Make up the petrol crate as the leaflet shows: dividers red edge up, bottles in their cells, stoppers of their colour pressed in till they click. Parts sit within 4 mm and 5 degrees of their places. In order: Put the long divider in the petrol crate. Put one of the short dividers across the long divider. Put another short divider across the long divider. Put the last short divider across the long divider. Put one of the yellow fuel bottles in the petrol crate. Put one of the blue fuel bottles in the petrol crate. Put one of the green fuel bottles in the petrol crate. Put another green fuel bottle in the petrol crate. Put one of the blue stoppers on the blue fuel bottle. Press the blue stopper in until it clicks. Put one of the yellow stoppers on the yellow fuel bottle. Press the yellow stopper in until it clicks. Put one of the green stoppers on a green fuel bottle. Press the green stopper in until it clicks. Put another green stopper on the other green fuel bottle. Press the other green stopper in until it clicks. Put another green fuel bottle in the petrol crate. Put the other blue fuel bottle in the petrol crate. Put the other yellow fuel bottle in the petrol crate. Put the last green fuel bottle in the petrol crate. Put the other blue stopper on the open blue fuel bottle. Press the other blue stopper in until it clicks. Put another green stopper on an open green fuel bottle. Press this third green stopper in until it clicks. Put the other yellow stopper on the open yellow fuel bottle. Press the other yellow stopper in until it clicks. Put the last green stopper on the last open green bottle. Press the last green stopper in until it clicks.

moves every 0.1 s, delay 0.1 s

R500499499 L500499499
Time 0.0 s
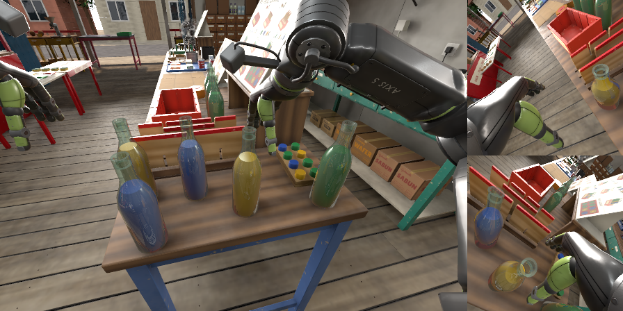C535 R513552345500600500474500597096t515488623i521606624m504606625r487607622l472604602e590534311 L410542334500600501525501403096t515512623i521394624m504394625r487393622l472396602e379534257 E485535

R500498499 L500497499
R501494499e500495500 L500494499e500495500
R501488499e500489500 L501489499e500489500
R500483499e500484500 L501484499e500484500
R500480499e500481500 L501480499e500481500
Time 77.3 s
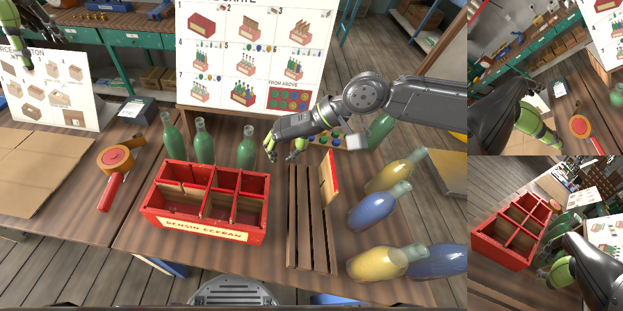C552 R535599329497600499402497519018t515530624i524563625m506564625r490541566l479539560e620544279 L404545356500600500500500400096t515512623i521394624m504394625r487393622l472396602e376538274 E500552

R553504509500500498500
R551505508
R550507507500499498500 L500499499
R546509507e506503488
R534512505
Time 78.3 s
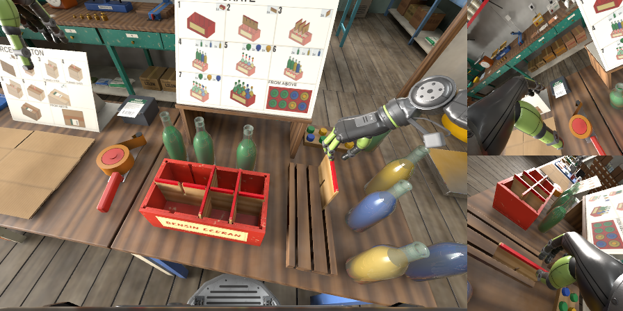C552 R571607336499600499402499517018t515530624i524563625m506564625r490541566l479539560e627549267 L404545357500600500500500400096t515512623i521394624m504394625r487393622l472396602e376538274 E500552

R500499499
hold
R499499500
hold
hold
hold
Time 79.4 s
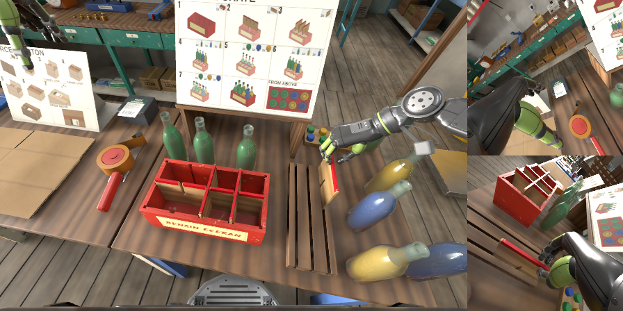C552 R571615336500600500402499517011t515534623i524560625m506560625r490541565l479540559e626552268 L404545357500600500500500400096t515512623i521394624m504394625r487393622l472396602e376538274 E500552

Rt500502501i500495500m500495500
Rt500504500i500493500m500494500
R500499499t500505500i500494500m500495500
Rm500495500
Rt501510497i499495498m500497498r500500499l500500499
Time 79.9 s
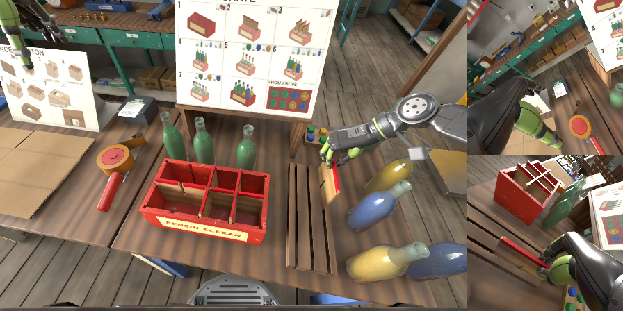C552 R571616336499600500402499517003t515535625i524554626m506554626r490540566l479540560e626552268 L404545357500600500500500400096t515512623i521394624m504394625r487393622l472396602e376538274 E500552

Rt502518493i498492496m499494496r500500497l500500497
Rt503524490i497489495m499491494l501500497
Rr500500497
Rt502523491i496487495m500489495r500500497l501501498
R500496499l500500498
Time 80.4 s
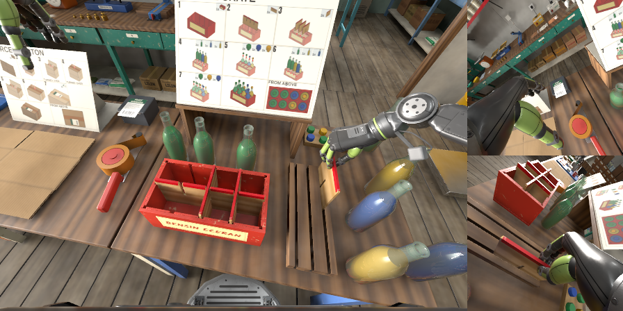C552 R571616336499600500402499517001t515538624i524554626m506554625r490540563l479540557e626552268 L404545357500600500500500400096t515512623i521394624m504394625r487393622l472396602e376538274 E500552

R500486499r500500497l500500498
R499472499m498489494r500500497l500500498
R497459498500501499500e500486498
R492451497r500501497l500501498
R482452494500500500500
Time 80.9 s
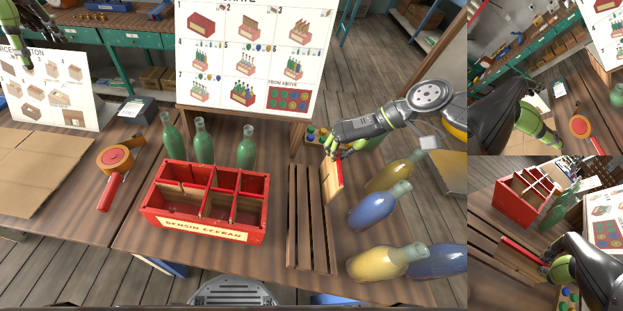C552 R570603336500600501402500518000t515538624i522553626m506553625r490540559l479540553e627547267 L404545357500600500500500400096t515512623i521394624m504394625r487393622l472396602e375538274 E500552

R471456491
R462463489r499501499l500501499
R457470487e491485515
R453476486e489483517
R451481485r500501499l500500499
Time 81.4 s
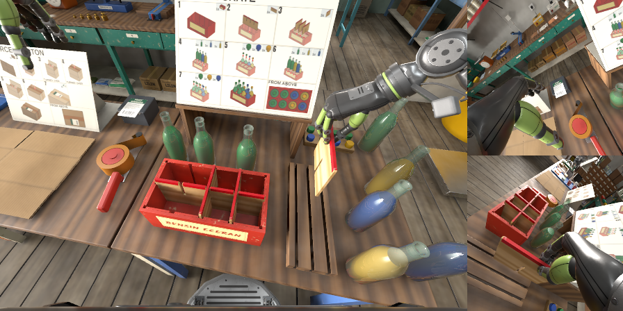C552 R551583330501600501402501518000t515538624i522553626m506553625r490542557l478542552e623539272 L404545357500600500500500400096t515512623i521394624m504394625r487393622l472396602e376538274 E500552

R449486484
R449488484
R449489485e477483526
R448490486e474480526
R448490487500500501500e469480527
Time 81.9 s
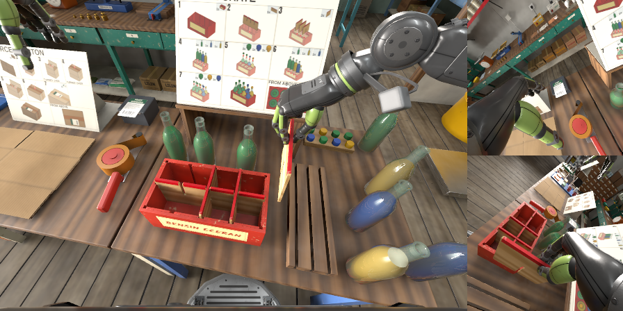C552 R523576323501600500402501518000t515538624i522553626m506553625r490543556l478542551e612530286 L404545357500600500500500400096t515512623i521394624m504394625r487393622l472396602e376538274 E500552

R448491489e465481527
R448490491e461481526
R448490493e457482524
R448490498e454484522
R448491502e452487520
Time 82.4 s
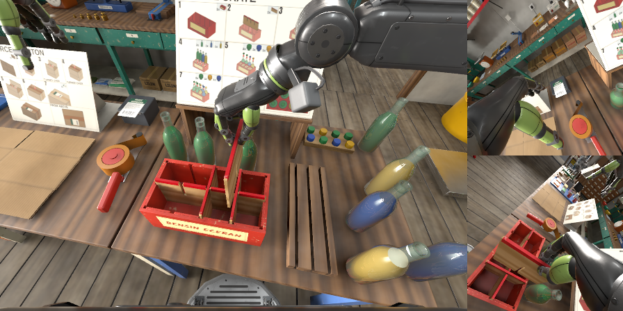C552 R494572318501600500402501518000t515538624i522553626m506553625r490543556l478542551e589520300 L404545357500600500500500400096t515512623i521394624m504394625r487393622l472396602e376538274 E500552

R449493506e451492518
R452498510e451497515
R461510510e459504513
R471520507e469510511
R484524504e481511508
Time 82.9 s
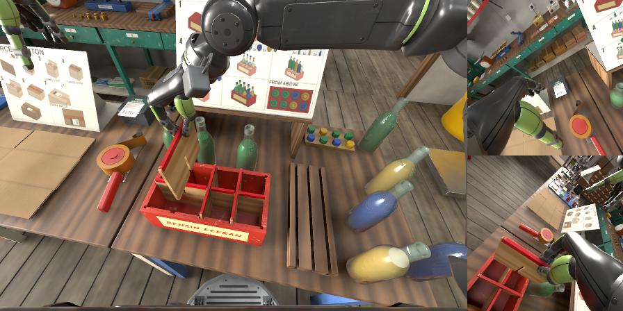C552 R469573322501600500402501518000t515538624i522553626m506553625r490543556l478542551e567519307 L404545356500600500500500400096t515512623i521394624m504394625r487393622l472396602e377538274 E500552

R494522502
R500513500
hold
hold
hold
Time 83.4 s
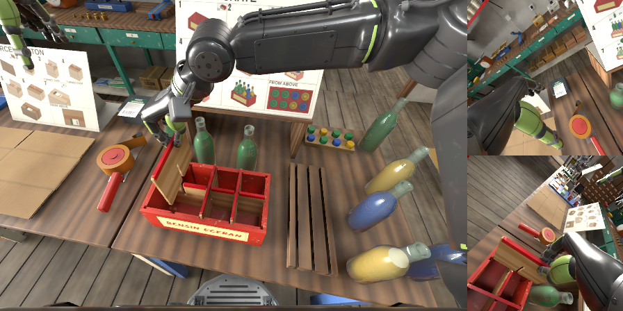C552 R465581323501600500402501518000t515538624i522553626m506553625r490543556l478542551e564522309 L404545356500600500500500400096t515512623i521394624m504394625r487393622l472396602e376538274 E500552

hold
hold
R502499499
R503499499t501522491i499487495m499490495r500501500
hold
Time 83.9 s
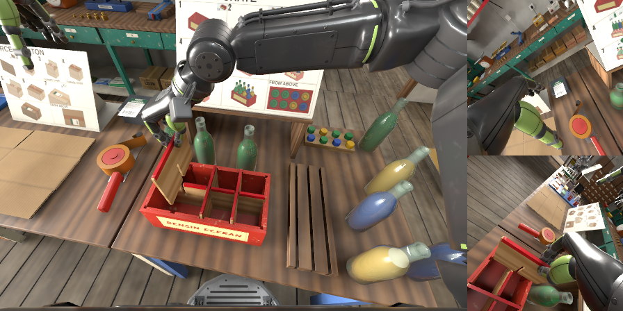C552 R466581324501600500402500518000t515538624i523553626m506553625r490543556l478542551e565522309 L404545356500600500500500400096t515512623i521394624m504394625r487393622l472396602e376538274 E500552

hold
Ri497490495m499489494
hold
R500499497500501501500
R500500495501503502500
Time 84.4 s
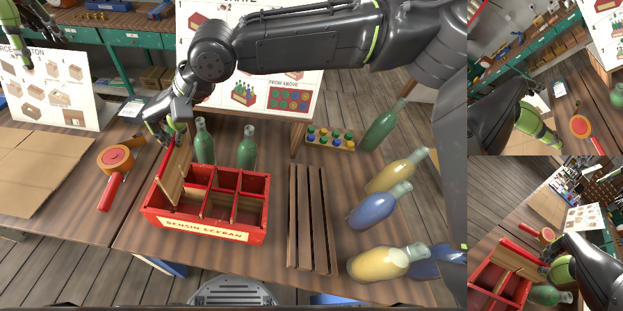C552 R465581323500600500402500519000t514538624i524553625m505554626r490543556l478542551e565522309 L404545356500600500500500400096t515512623i521394624m504394625r487393622l472396602e376538274 E500552

R500501495502505503500
R500502495502504503500
R500501496501502502500t503522491
hold
hold
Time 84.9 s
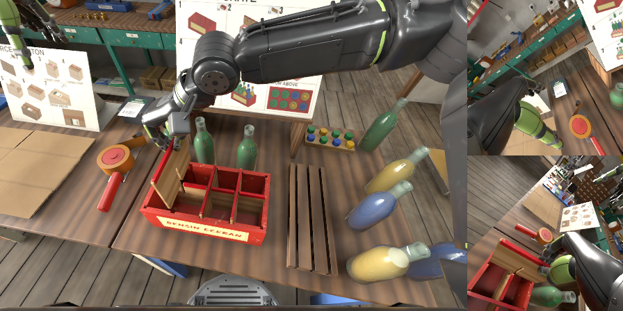C552 R465582322497600503403496524000t514538624i524553625m505554626r490543556l478542551e565519308 L404545356500600500500500400096t515512623i521394624m504394625r487393622l472396602e376538274 E500552

R501499499
R501500499501499500500
R501500499501498500500
R501501498501498500500
R502503499
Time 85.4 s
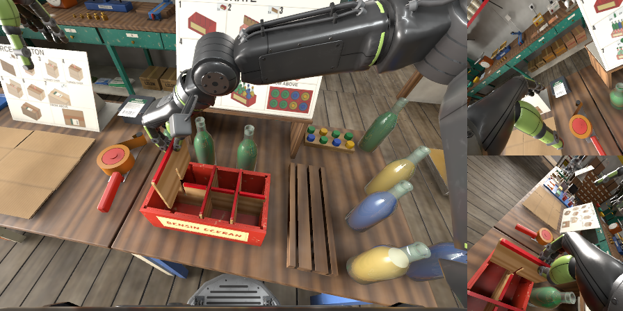C552 R465583322497600504403496522000t514538624i524553625m505554626r490543556l478542551e565520308 L404545356500600500500500400096t515512623i521394624m504394625r487393622l472396602e376538274 E500552

R502504499
R501504499
R501504498
R501504498
R501504499
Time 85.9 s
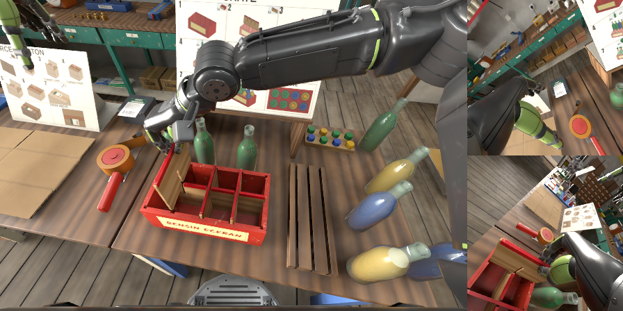C552 R465586322497600504402496522000t514538624i524553625m505554626r490543556l478542551e565521308 L404545356500600500500500400096t515512623i521394624m504394625r487393622l472396602e376538274 E500552

R501504499t504523491i497489496e498501501
R501504499e498500500
R501503498
R501503498
R501502498
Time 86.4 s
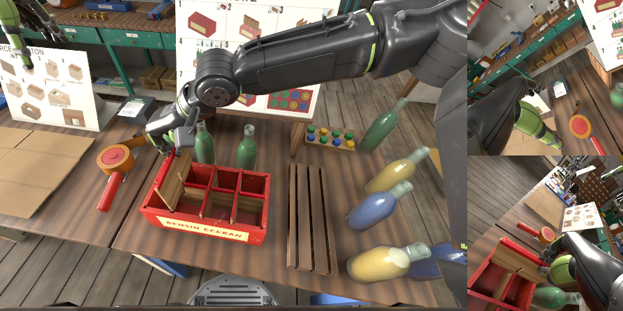C552 R465588322497600504402496522000t515538624i524553626m505554626r490543556l478542551e564521309 L404545356500600500500500400096t515512623i521394624m504394625r487393622l472396602e376538274 E500552

R501502498
R501502498
R502503499499500501500
R502504500
R502504501499500500500
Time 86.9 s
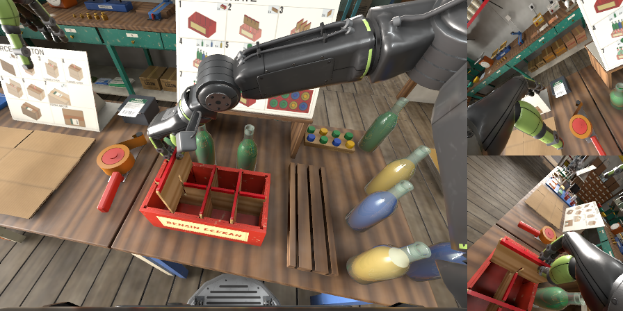C552 R465590322496600503403495522000t515538624i524553626m505554626r490543556l478542551e565523309 L404545356500600500500500400096t515512623i521394624m504394625r487393622l472396602e376538274 E500552

R501504501499500500500
R501503501499500501500
R501501500
hold
Ri496488495
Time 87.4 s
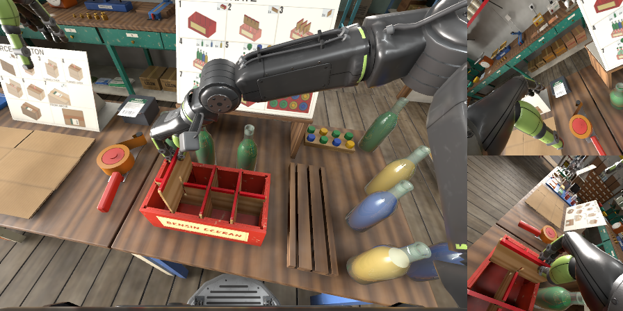C552 R465592323495600501403495522000t514538624i523553626m505554626r490543556l478542551e565525310 L404545356500600500500500400096t515512623i521394624m504394625r487393622l472396602e376538274 E500552

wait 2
R501507499499499500500
R501515500498499500500
R502522500
R502525499e494511504
R502530498500500500500e492512504
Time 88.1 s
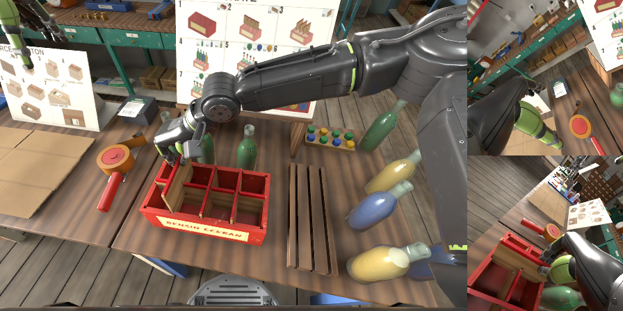C552 R465601323496600499402496521000t514538624i523553626m505554626r490543556l478542551e564530311 L404545356500600500500500400096t515512623i521394624m504394625r487393622l472396602e376538274 E500552

R501532498e491516505
R501527498e494515504
R502519498e494512503
R502514499e495509502
R502511499500500500500t504517493i499490496m500491495e496506501
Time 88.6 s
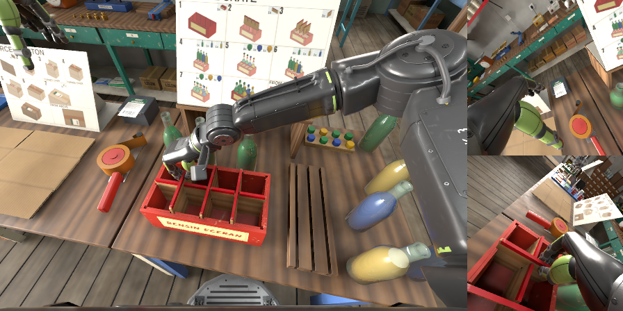C552 R465615323496600499402496521000t514538624i523553626m505554626r490543556l478542551e561537313 L404546356500600500500500400096t515512623i521394624m504394625r487393622l472396602e376538274 E500552

Rt501506499i500497499m500497499e496505501
R502501498t500499500i499501500m500501500
R502500498t500497500i499503500m499503500
Rt500495500i499505500m499505500
Rt500492499i500510499m500508499r500498503l501499504
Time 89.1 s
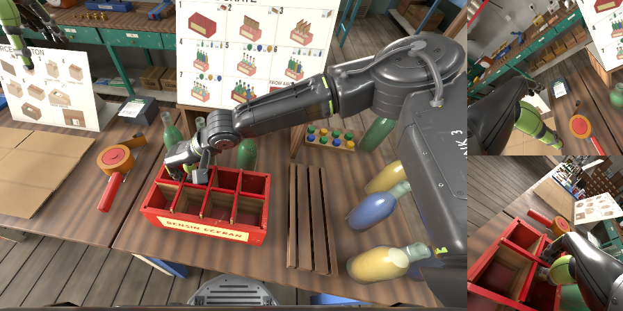C552 R465617323496600499402496521007t514535625i523557626m505557626r490543556l478542551e561538313 L404545356500600500500500400096t515512623i521394624m504394625r487393622l472396602e376538274 E500552

Rt500496500i500508499m501506499r500499503l500499503
Ri501504500m501503500r500498506l501498505
Rt501501500i501499500m501500500r500499503l500499503
Rl500500503
Rr500500502l500500503
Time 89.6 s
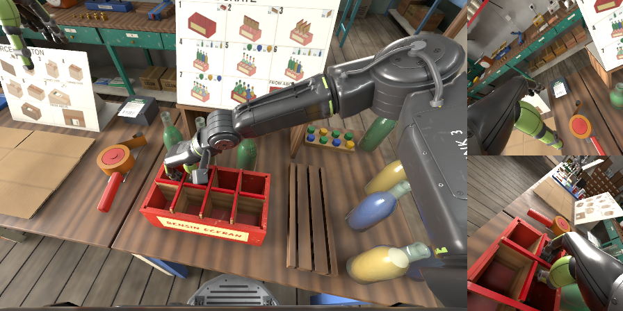C552 R465617323496600499402496521016t515531624i524563625m506563625r490541561l478540556e561538313 L404545356500600500500500400096t515512623i521394624m504394625r487393622l472396602e376538274 E500552

Rl500500502
Rr500500502
R501497499r500500502l501500501
R501489499r500500502
R503479499t500493500i500507500m500506500
R514476499t500487500i500513500m500513500r500499501
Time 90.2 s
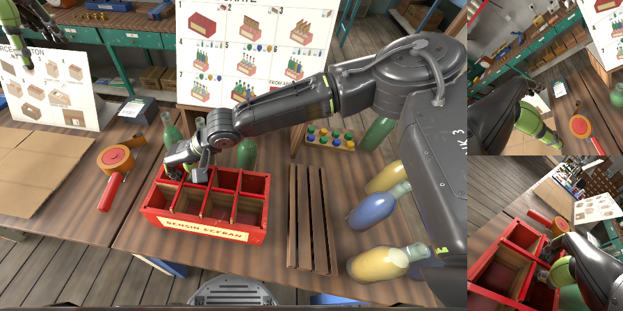C552 R465614323496600499402496521016t515531624i524562625m506563625r490541565l479540559e562535313 L404545356500600500500500400096t515512623i521394624m504394625r487393622l472396602e376538274 E500552

R528478499500501500500r500499501
R541481500500502500500e537488490
R549483501500503500500e545487485
R553485501500504499500
R554487500500503499500
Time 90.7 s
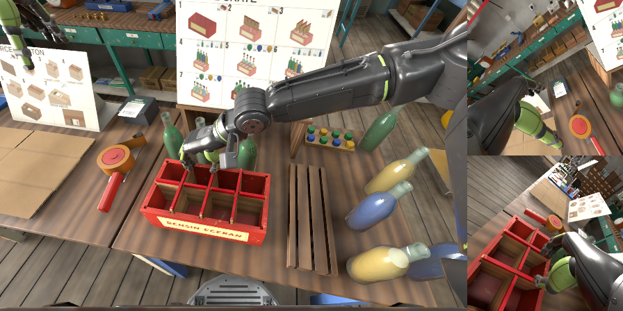C552 R484603324495600500403496524042t515519624i524575625m506576625r490540566l479540559e584529306 L404545356500600500500500400096t515512623i521394624m504394625r487393622l472396602e376538274 E500552

R553487500499503499500
R553488501499503499500e546502472
R554489501500503499500
R554489501500504499500
R554490501499504499500
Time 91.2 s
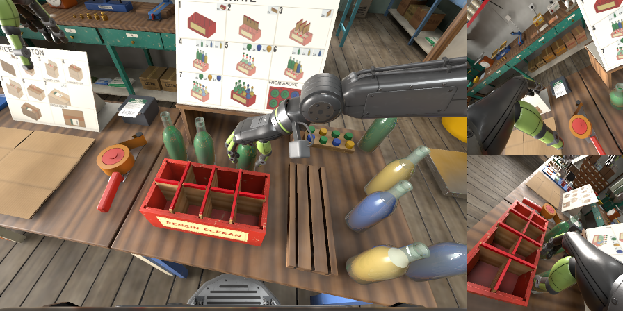C552 R513597325496600500405496530042t515519624i524575625m506576625r490540566l479540559e609531289 L404545356500600500500500400096t515512623i521394624m504394625r487393622l472396602e376538274 E500552

R554490501499503499500e534510463
R554490501500503499500e530510462
R554490502500503499500e525510463
R555491502500503499500
R555491501499504499500
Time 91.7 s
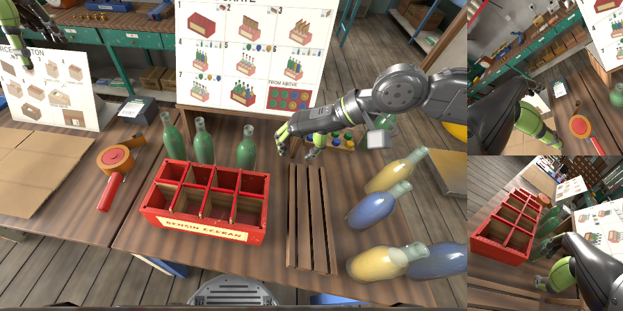C552 R542591326497600500407497536042t515519624i524575625m506576625r490540566l479540559e625537268 L404545357500600500500500400096t515512623i521394624m504394625r487393622l472396602e376538274 E500552

R554491501499504498500
R554491502500503498500
R554491502500503499500
R554491502499504499500
R554492501499504499500
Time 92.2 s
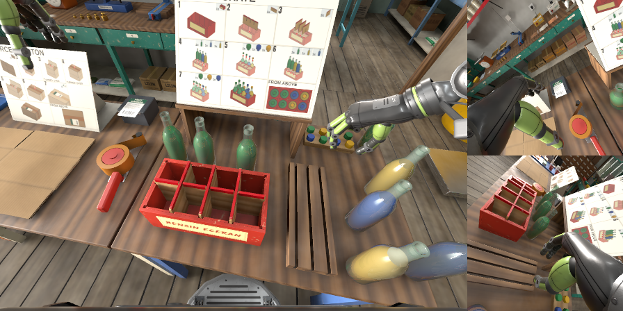C552 R572586327498600501409498542042t515519624i524575625m506576625r490540566l479540559e631544252 L404545357500600500500500400096t515512623i521394624m504394625r487393622l472396602e376538274 E500552

R554493501500503499500
R554494501500503499500
R553494502499503498500
R552496502499503498500
R549498501500503499500
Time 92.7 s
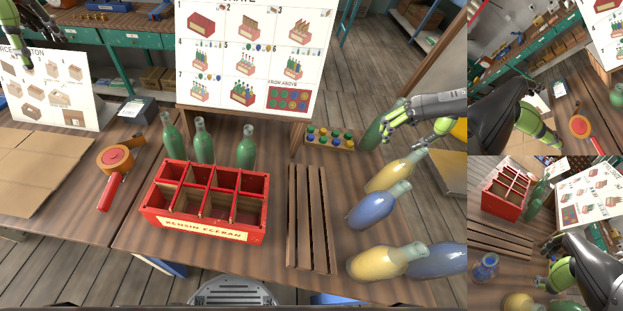C552 R601583328499600500412499548042t515519624i524575625m506576625r490540566l479540559e632547246 L404545357500600500500500400096t515512623i521394624m504394625r487393622l472396602e376538274 E500552

R539502500
R526505500500501499500
R512503500
hold
R499499499
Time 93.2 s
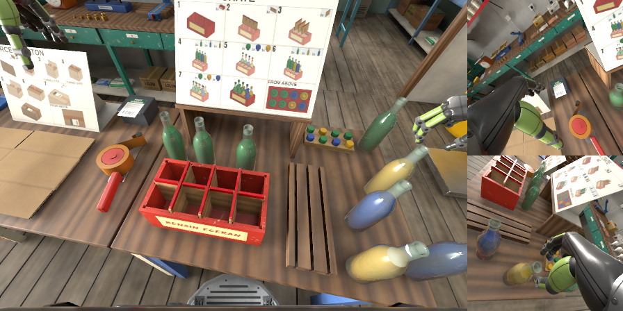C552 R616585329499600500413499550042t515519624i524575625m506576625r490540566l479540559e632547246 L404545357500600500500500400096t515512623i521394624m504394625r487393622l472396602e375538274 E500552

hold
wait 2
R499499499
R498499499
hold
hold
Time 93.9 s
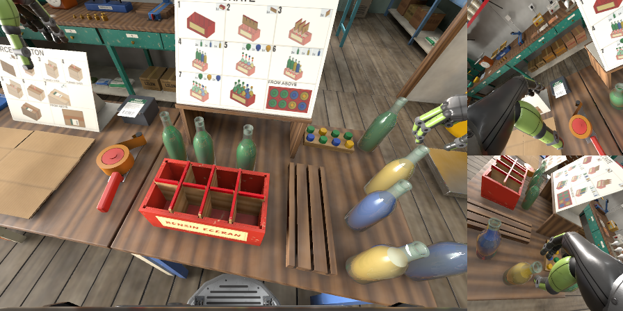C552 R616585329500600500413500550042t515519624i524575625m506576625r490540566l479540559e632548246 L404545357500600500500500400096t515512623i521394624m504394625r487393622l472396602e376538274 E500552

hold
R500507500
R500516501t500504500i500496500m500495500
R500521501t500506500i500497500m500497500
R500521501500501500500t500504500i500496500m500496500
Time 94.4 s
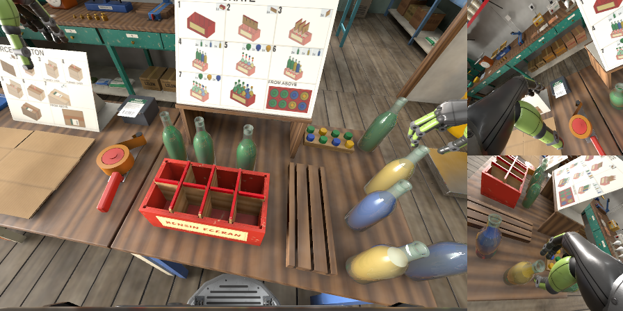C552 R616591330500600500413500550036t515522624i524572625m506572625r490540566l479540559e632548246 L404545357500600500500500400096t515512623i521394624m504394625r487393622l472396602e376538274 E500552

R500519500t500504500i500495500m500495500
R499515498t500503500i500495500
R499507498t500503500i500495500m500495500
R499501499t500503500i500495500m500495500
Rt500503500i500495500m500495500
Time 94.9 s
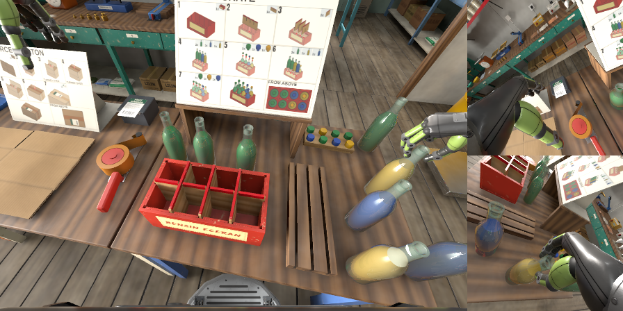C552 R616598330500600500414500551025t515526624i524566626m506566625r490540566l479540559e632549246 L404545357500600500500500400096t515512623i521394624m504394625r487393622l472396602e376538274 E500552

Rt500504500i500500499m500495500
R500499499t500501500i500498500m500499500
Rt501510498i499494499m500496498r500500499l500500499
Rt502518494i498489497m500491496r500500497l500500497
hold
Rt502518494i498489496m499490496r500500497
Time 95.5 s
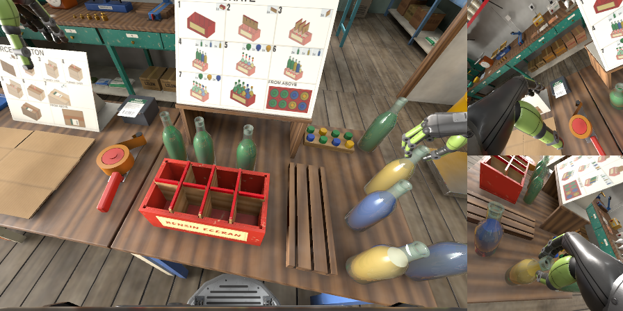C552 R616598330500600500414500551020t515529624i524564625m507563625r490540564l479540557e632549246 L404545357500600500500500400096t515512623i521394624m504394625r487393622l472396602e376538274 E500552

Ri499489497r500500497l501501498
R500498499t502519494l501501498
R500495499i498489497m500490496r500500497l501501498
R498490499t502520494i498488497r500500497l500500498
R494483499t502522493i498488496m500489496l500500498
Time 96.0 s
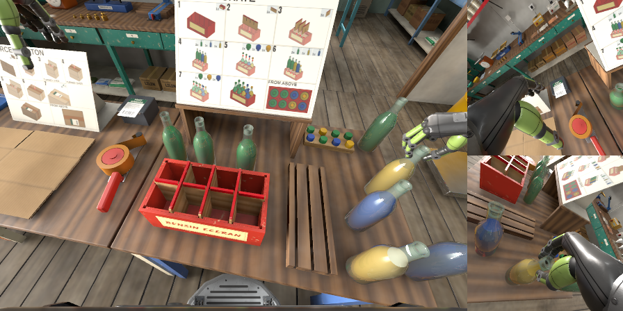C552 R616598330500600499414500551019t515529624i524563626m506562625r490540560l479541554e632549246 L404545357500600500500500400096t515512623i521394624m504394625r487393622l472396602e375538274 E500552

R489476498t502524492i498487496m500489495r500501498l500500498
R482469497500499500500t502525491i497486495m500488494
R474466496l500501499
R466466496500498500500r499501499
R460468495
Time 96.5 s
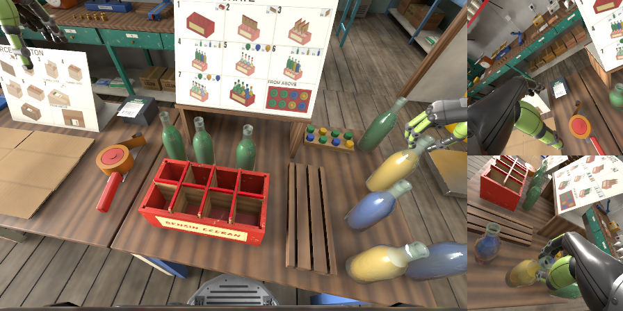C552 R607584329500600500413500550019t515529624i524563626m507562625r491541557l479541552e632548246 L404545357500600500500500400096t515512623i521394624m504394625r487393622l472396602e375538274 E500552

R456471495500498500500
R453474494501498500500i498487495r500501499l500500499
R451477494501498500500
R451479494500498500500e496488515
R450480494500498501500e495485517
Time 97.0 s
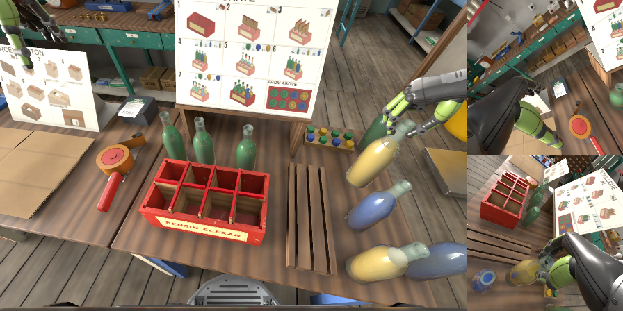C552 R582572326501600500411500546019t515529624i524563625m507562625r490542556l478542551e631544251 L404545357500600500500500400096t515512623i521394624m504394625r487393622l472396602e375538274 E500552

R451480493500498501500e494485518
R450482493e492483521
R450483494500498500500
R449483494
R449483493500498501500
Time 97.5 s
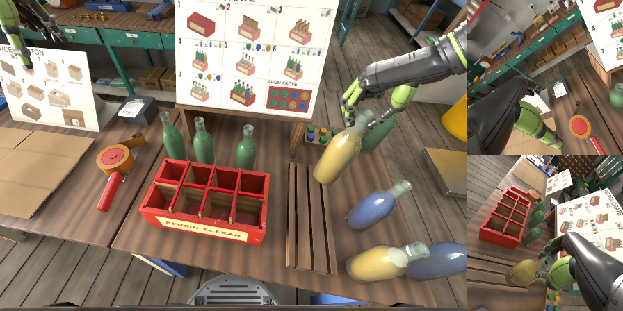C552 R555563323501600500410501543018t515529624i524563625m507562625r490542556l478542551e626534263 L404545357500600500500500400096t515512623i521394624m504394625r487393622l472396602e376538274 E500552

R450484493501498501500
R450485493501498501500e479477527
R451487493500498500500e476476527
R453489493500498500500e474477526
R458494494e476482523
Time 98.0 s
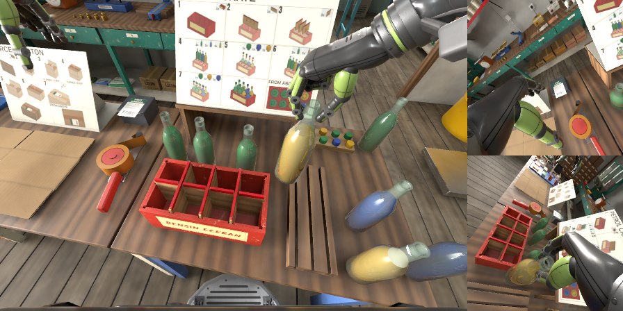C552 R528557320501600500408501540019t515529624i524563625m507562625r490542556l478542551e614522278 L404545356500600500500500400096t515512623i521394624m504394625r487393622l472396602e376538274 E500552

R465498495500499501500e479487519
R474502496e483491514
R483503497
R491503497
R498503498
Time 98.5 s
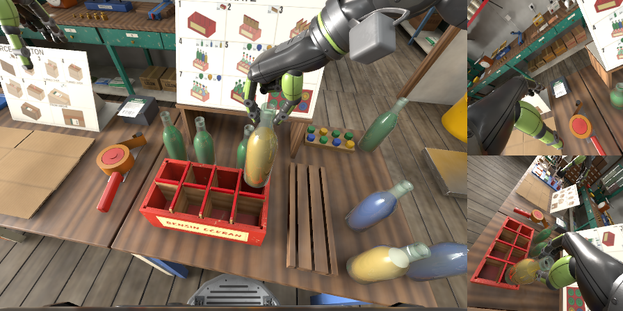C552 R512558318501600499408501539019t515529624i524563625m507562625r490542556l478542551e607517285 L404545356500600500500500400096t515512623i521394624m504394625r487393622l472396602e376538274 E500552

R501501498
hold
R501497499
hold
hold
